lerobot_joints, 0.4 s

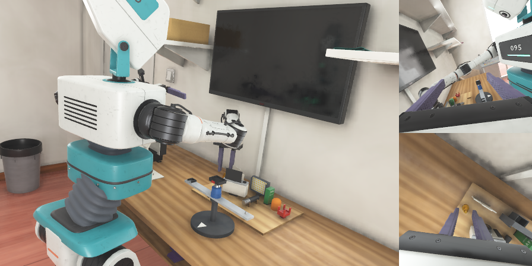R joints 76 9 -73 47 -111 92 24, 608 -111 77, 0 0 -100, 20 -98 0, 40. L joints 38 29 -7 109 -60 83 -51, 387 63 397, -16 -99 -7, -97 17 -20, 128. Torso joints 337. Base. Camera -539 -774 600, 78 57 -26, 60 -79 9
{"right_j1.pos": 76.3, "right_j2.pos": 8.7, "right_j3.pos": -72.5, "right_j4.pos": 46.6, "right_j5.pos": -110.6, "right_j6.pos": 91.5, "right_j7.pos": 23.8, "right_grip.pos": 32, "left_j1.pos": 37.8, "left_j2.pos": 28.8, "left_j3.pos": -7.4, "left_j4.pos": 109.3, "left_j5.pos": -59.8, "left_j6.pos": 83.4, "left_j7.pos": -51.0, "left_grip.pos": 100, "t1.pos": 336.9, "forward.pos": 0.0, "left.pos": 0.0, "turn_left.pos": 0.0}

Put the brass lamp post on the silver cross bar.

{"right_j1.pos": 73.6, "right_j2.pos": 7.8, "right_j3.pos": -73.7, "right_j4.pos": 44.1, "right_j5.pos": -111.6, "right_j6.pos": 87.7, "right_j7.pos": 22.6, "right_grip.pos": 32, "left_j1.pos": 37.8, "left_j2.pos": 28.8, "left_j3.pos": -7.4, "left_j4.pos": 109.3, "left_j5.pos": -59.8, "left_j6.pos": 83.4, "left_j7.pos": -50.9, "left_grip.pos": 100, "t1.pos": 336.9, "forward.pos": 0.0, "left.pos": -0.1, "turn_left.pos": 0.0}
